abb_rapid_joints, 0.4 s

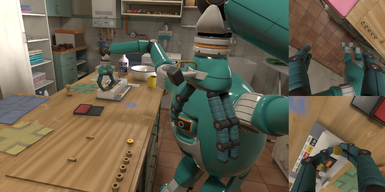R joints 104 134 -88 106 108 -84 -6, 295 -590 80, 0 0 -100, 100 0 0, 15, tips 0 -17 145, 12 15 146, -12 16 146. L joints 147 94 -78 110 -53 115 -34, 370 295 292, 0 0 -100, 0 -100 0, 126, tips 0 75 145, 12 -74 147, -12 -74 147. Torso joints 392. Base. Camera 616 531 485, -44 -82 -36, -89 45 5
T_ROB_R: MoveAbsJ [104.2,134.5,-87.7,105.8,108.4,-83.8,-6.1], vmax, fine, tool0;
T_ROB_R: g_MoveTo 15.3;
T_ROB_R: Set_thumb [0.0,-17.0,145.2];
T_ROB_R: Set_index [11.5,14.7,146.4];
T_ROB_R: Set_middle [-11.5,16.1,146.2];
T_ROB_L: MoveAbsJ [146.9,93.9,-77.6,109.5,-53.0,115.0,-34.1], vmax, fine, tool0;
T_ROB_L: g_MoveTo 126.1;
T_ROB_L: Set_thumb [0.0,75.1,145.5];
T_ROB_L: Set_index [11.5,-74.1,146.5];
T_ROB_L: Set_middle [-11.5,-74.1,146.5];
Set_torso [392.3];
Set_base [0.0,0.0,0.0];

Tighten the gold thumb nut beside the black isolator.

T_ROB_R: MoveAbsJ [99.2,134.6,-84.8,106.0,110.3,-82.0,46.0], vmax, fine, tool0;
T_ROB_R: g_MoveTo 0.6;
T_ROB_R: Set_thumb [0.0,-9.4,142.3];
T_ROB_R: Set_index [11.5,8.3,144.3];
T_ROB_R: Set_middle [-11.5,8.8,143.4];
T_ROB_L: MoveAbsJ [147.0,93.9,-77.5,109.5,-52.9,115.1,-34.0], vmax, fine, tool0;
